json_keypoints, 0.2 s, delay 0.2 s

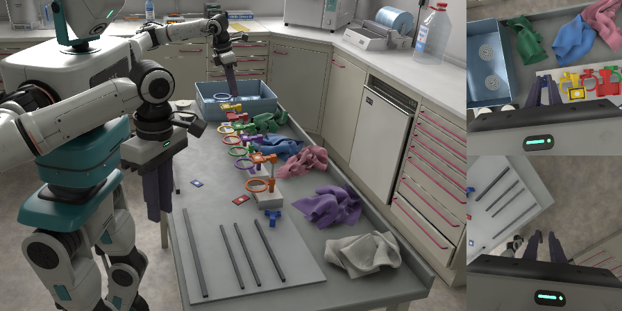R 400 -331 253, 0 0 -100, -31 -95 0, 24. L 361 521 185, 23 12 -97, 45 -89 0, 15. Base. Camera 662 -929 738, -17 85 -49, 98 22 3
{"right": {"points": [399.8, -330.9, 373.1, 406.7, -310.2, 253.0, 393.0, -352.4, 253.2]}, "left": {"points": [333.0, 506.6, 301.1, 368.8, 505.3, 185.3, 352.8, 536.7, 185.3]}, "base": [0.0, 0.0, 0.000]}

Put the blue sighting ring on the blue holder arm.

{"right": {"points": [399.6, -331.2, 373.1, 406.5, -310.5, 253.0, 392.8, -352.7, 253.2]}, "left": {"points": [332.6, 506.9, 292.4, 365.0, 512.2, 176.6, 355.9, 530.2, 176.6]}}
